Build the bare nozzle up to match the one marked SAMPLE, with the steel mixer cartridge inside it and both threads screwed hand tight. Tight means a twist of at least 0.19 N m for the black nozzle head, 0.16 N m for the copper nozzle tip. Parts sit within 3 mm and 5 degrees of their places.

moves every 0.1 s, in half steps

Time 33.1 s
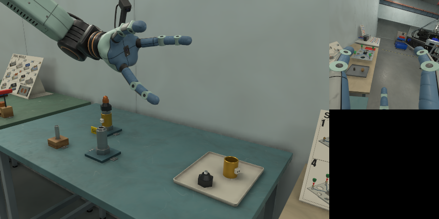C516 R499511381579506439440532426142t500418647i571541647m429541647e386459386

hold
B502498500
B508492500
B516485500
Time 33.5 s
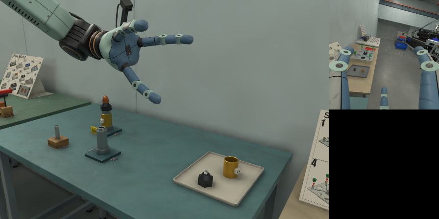C516 R501511382579506439440532426142t500418647i571541647m429541647e388459386

B524478500
B530472500
B533469500
B534468500
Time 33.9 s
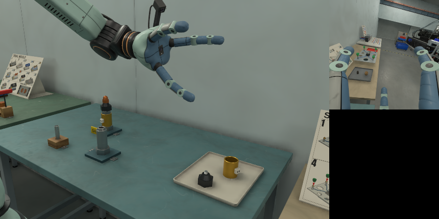C516 R519511387579507439440532426142t500418647i571541647m429541647e403459391

B533469500
B531471500
B527475500
B521481500
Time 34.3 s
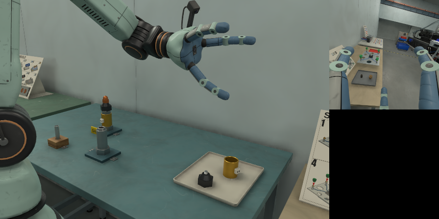C516 R536511392579507439440532426142t500418647i571541647m429541647e421459396

B512488500
hold
hold
hold
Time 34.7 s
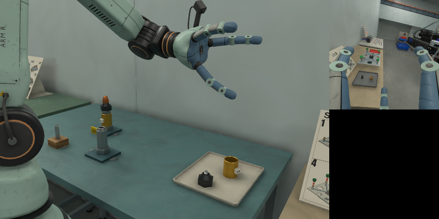C516 R538511393579506439440532426142t500418647i571541647m429541647e425459397

hold
hold
hold
hold
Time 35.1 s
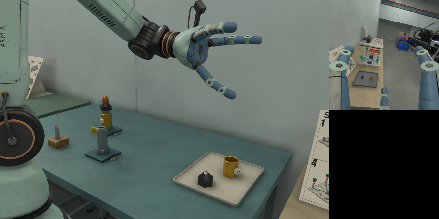C516 R538511393579507439440532426142t500418647i571541647m429541647e425459397

hold
hold
R493510510510500501500t500507500i494497500m506497500
R483520520521500504500t500512500i490494500m510494500
R471530531534500509500t500511500i490494500m510494500
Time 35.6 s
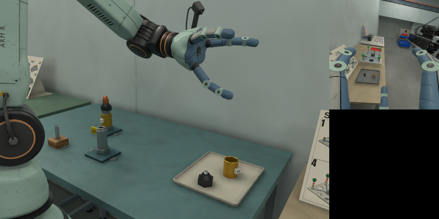C516 R537514395579512440440537429134t500425647i565538647m435538647e424459396

R463540542545500512500t500509499i491495499m509495499
R450550558556502515500t500506500i491495500m509495500
R441556569564506516500t500505500i490495500m510495500
R434558576566508519500t500505500i490494500m510494500
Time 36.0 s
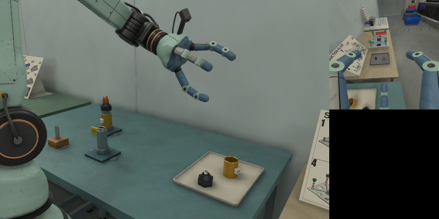C516 R526525407576541449435556449109t500435647i553531647m447531647e419458392

R431556579566510519500t500507500i490494500m510494500
R429554581565514520500t500508500i490494500m510494500
R424552583562516520500t500508500i490494500m510494500
R423548581558518519500t500508500i490494500m510494500
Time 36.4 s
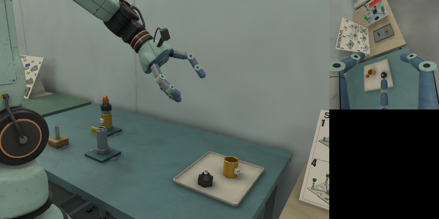C516 R511538425565569469424564485085t500444647i541524647m459524647e416458387

R420546581555518522500t500508500i490494500m510494500
R420544581551520523500t500509500i489494500m511494500
R417542581548522523500t500511500i489494500m511494500
R414540581545524523500t500512500i489494500m511494500
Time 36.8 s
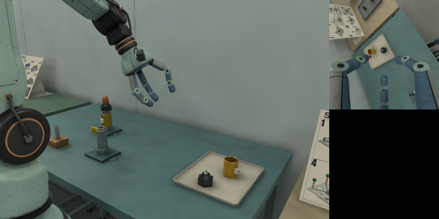C516 R493547444551585490417552519059t500455647i529517647m471517647e417458384

R413538580544524524500t500512500i495497500m505497500
R413536577539524526500t500512500i495497500m505497500
R410536577534524526500t500513500i496498500m504498500
R409536576531524526500t500503499i494496498m506496498
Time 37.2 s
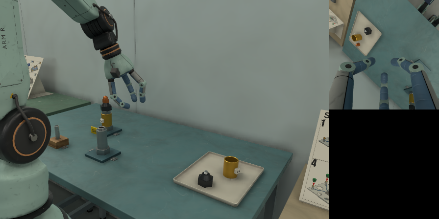C516 R474556462537593508417529547037t500471647i522513647m478513647e421458386

R407534574528522526500t500513495i481489491m519489491
R406534573525522526500t500505499i495497498m505497498
R405534571522524526500t500513496i489494494m511494494
R403534570520524526500t500497502i507504504m493504504
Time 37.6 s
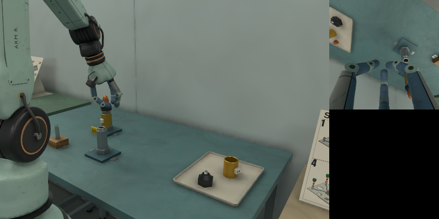C516 R454563478523595520424505565014t500480644i511506642m489506642e425459393

R402536569517522526500t500496502i509505504m491505504
R400538567514520526500t500494503
R399538566511520523500
R398538564507518521500
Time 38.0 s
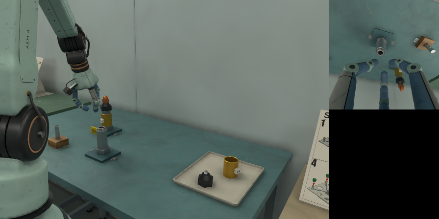C516 R432571493511596527436486576028t500477646i519511646m481511646e426460406

R396538560501518521500
R395542559493518518500
R396544557487516515500
R403542553487514513500
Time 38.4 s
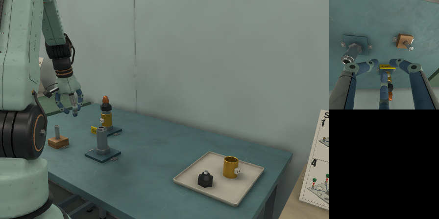C516 R410579506503597522449482584030t500476647i520511646m480511646e422466424

R412540547489514511500
R428536538491510508500
R442532529494508508500
R457524519497506506500
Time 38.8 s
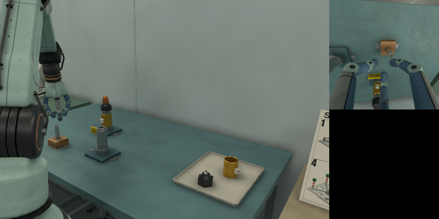C516 R394587515498599515458486589030t500476647i520511646m480511646e415474438

R473518513499504504500
R486510506
hold
hold
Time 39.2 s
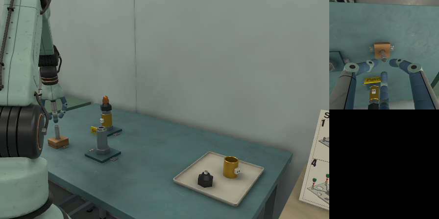C516 R390589517497599514460485590030t500476647i520511646m480511646e413476441

hold
R500504503496500499500
R499510504492500497500
R499518507486500497500
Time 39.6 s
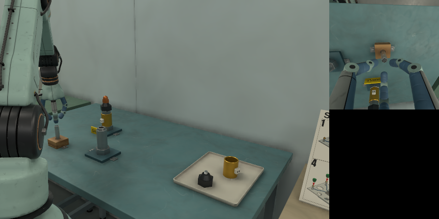C516 R390590517497599511459489591030t500476647i520511646m480511646e413477443

R497522508484500496500
R499526507486500497500
R499528504489500497500
R500526503
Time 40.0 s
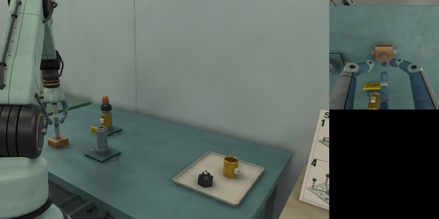C516 R390595518500600501459499591030t500476647i520511646m480511646e411483450

R499524501t500505500i496498500m504498500
R500518500
R500512500t500505500i496498500m504498500
Rt500505500i496498500m504498500
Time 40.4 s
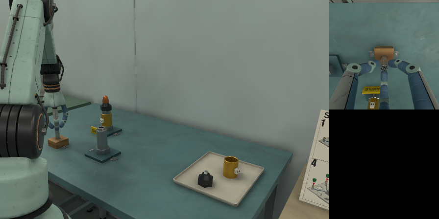C516 R389600518500600500459500591021t500481647i516509646m484510646e410485452

Rt500505500i496498500m504498500
Rt500503499i496497498m504497498
Rt500508496i489493494m511493494
Rt500513493i483490490m517490490
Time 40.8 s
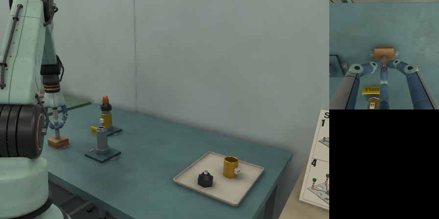C516 R389600518500600500459500591014t500485646i513507646m487507646e410485452

Rt500514493i483490490m517491490
R500498500
R500488500m516491490
R500474500
